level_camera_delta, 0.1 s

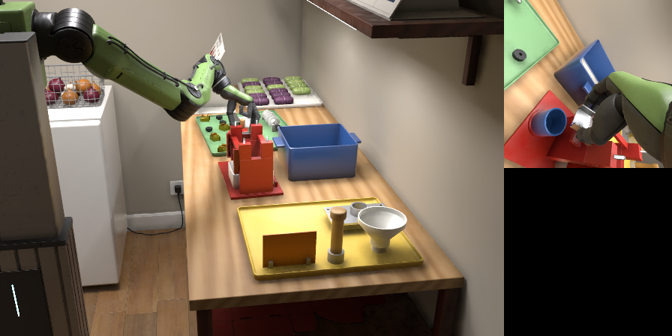R -32 620 1725, 8 92 -39, 98 0 19, 35, tips 14 21 124, 23 71 125, 6 71 125, -10 43 56. Base. Camera 763, 0 40 91, 100 1 0

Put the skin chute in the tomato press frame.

R499508501500500500486t502521495i499490498m500489496r500500500 B500500500
